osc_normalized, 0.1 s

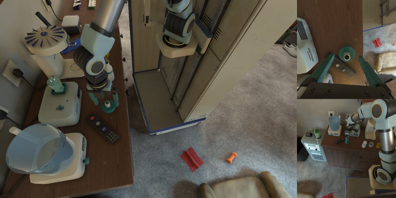R 432 -547 84, 0 0 -100, 32 95 0, 79. Camera 783 -483 627, -51 18 -84, 27 96 5

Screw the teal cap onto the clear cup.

[-0.001, 0.002, -0.084, 0.000, 0.000, 0.000, -0.93]
